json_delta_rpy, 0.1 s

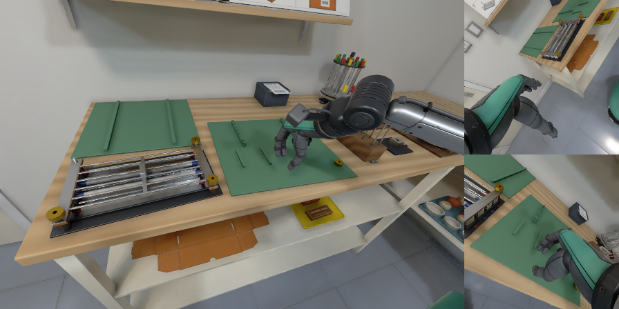R 480 -323 893, 1 1 -100, 100 -9 1, 34, tips 15 22 125, 23 71 125, 7 71 126, -10 40 66, -21 39 59. L 304 386 1011, 0 1 -100, -86 50 1, 96, tips 15 12 123, 21 -106 124, 4 -106 125, -13 -107 122, -28 -104 102. Base. Head -22 25. Camera 202 -35 1187, 70 -35 -63, -37 -92 10

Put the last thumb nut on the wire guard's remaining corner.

{"right": {"position": {"x": -0.7, "y": -23.4, "z": -0.1}, "middle": {"middle_x": 0.0, "middle_y": 0.9, "middle_z": 0.0}}}
